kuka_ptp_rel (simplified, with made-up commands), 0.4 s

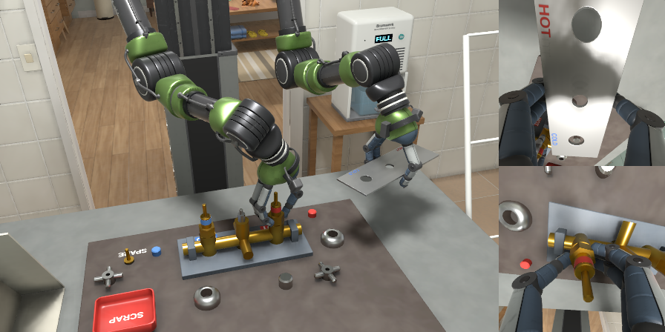R joints -25 29 67 36 -89 100, 574 74 92, 2 -6 -100, 28 -96 7, 24, tips 0 -21 144, 12 21 146, -12 19 146. L joints 10 11 103 -9 -76 -168, 576 328 153, -1 0 -100, 92 40 -1, 56, tips 0 38 145, 12 -35 146, -12 -35 146. Torso joints 790. Base. Camera 1346 -131 693, -84 17 -51, 22 98 -4

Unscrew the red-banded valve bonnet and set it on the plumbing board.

R: PTP_REL {A1 -1.48, A2 8.42, A3 -14.52, A4 -8.20, A5 -17.71, A6 -38.06}
R: GRIP(8.6)
R: SET_thumb({thumb_x 0.0, thumb_y -6.4, thumb_z 3.1})
R: SET_index({index_x 0.0, index_y 5.2, index_z 2.2})
R: SET_middle({middle_x 0.0, middle_y 2.8, middle_z 1.2})
L: GRIP(40.9)
